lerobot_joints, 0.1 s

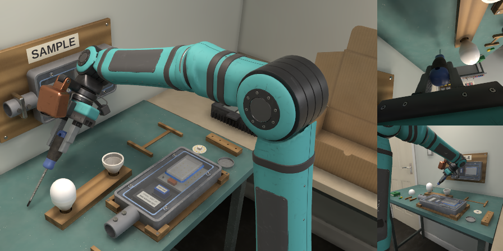R joints -16 6 103 44 84 -112, 603 318 128, -33 62 -71, -88 -47 -1, 31. Camera -263 468 751, 71 -43 -55, -49 -87 5
{"j1.pos": -16.2, "j2.pos": 5.8, "j3.pos": 103.3, "j4.pos": 44.1, "j5.pos": 84.3, "j6.pos": -112.3, "grip.pos": 28}

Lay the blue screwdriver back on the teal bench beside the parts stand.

{"j1.pos": -16.2, "j2.pos": 5.9, "j3.pos": 103.3, "j4.pos": 44.1, "j5.pos": 84.4, "j6.pos": -112.4, "grip.pos": 20}
